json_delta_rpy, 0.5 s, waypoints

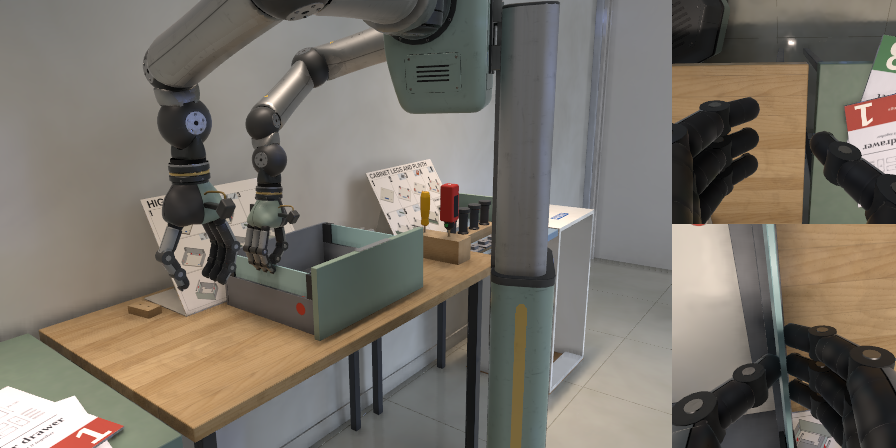R 427 66 132, 3 12 -99, 39 91 12, 0, tips 0 -10 145, 23 7 146, 0 7 147, -23 7 146. L 363 445 241, 1 0 -100, 48 87 0, 36, tips 0 28 145, 23 -26 146, 0 -26 146, -23 -26 146. Base. Camera -106 1171 521, 31 -92 -24, -95 -31 -4

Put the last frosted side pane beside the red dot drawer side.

{"right": {"position": {"x": -0.9, "y": 0.4, "z": -0.8}, "rotation": {"roll": 0.0, "pitch": 0.1, "yaw": 0.0}, "grip": 0.14, "thumb": {"thumb_x": 0.0, "thumb_y": -8.3, "thumb_z": -0.1}, "index": {"index_x": 0.0, "index_y": 7.5, "index_z": 0.2}, "middle": {"middle_x": 0.0, "middle_y": 9.4, "middle_z": 0.1}, "ring": {"ring_x": 0.0, "ring_y": 7.5, "ring_z": 0.1}}, "left": {"position": {"x": 0.0, "y": 0.0, "z": -0.1}, "thumb": {"thumb_x": 0.0, "thumb_y": 0.1, "thumb_z": -0.1}, "index": {"index_x": 0.0, "index_y": -0.1, "index_z": -0.1}, "middle": {"middle_x": 0.0, "middle_y": 0.0, "middle_z": -0.2}, "ring": {"ring_x": 0.0, "ring_y": -0.1, "ring_z": -0.1}}, "base": {"forward": 0.0, "left": -0.2, "turn_left": 0.0}}
